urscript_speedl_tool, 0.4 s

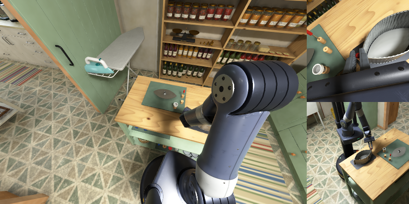R 285 619 356, 50 67 56, 74 0 -67, 11. Base. Camera 1524, 0 81 59, 100 0 0

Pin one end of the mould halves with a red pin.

speedl(in_tool([-0.004, -0.001, 0.005, 0.00, 0.00, 0.00]), a=5)
rq_move(255)
set_base([0.000, 0.000, 0.000])
